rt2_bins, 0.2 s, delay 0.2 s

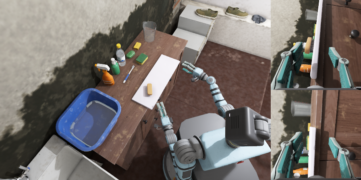R 671 -98 7, 85 51 -11, -6 -12 -99, 60. L 386 205 11, 100 -3 1, 0 -14 -99, 60. Camera -51 423 1063, 51 -7 -86, -25 -97 -7

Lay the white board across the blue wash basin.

0 129 129 129 131 127 125 127 125 130 128 132 129 130 127
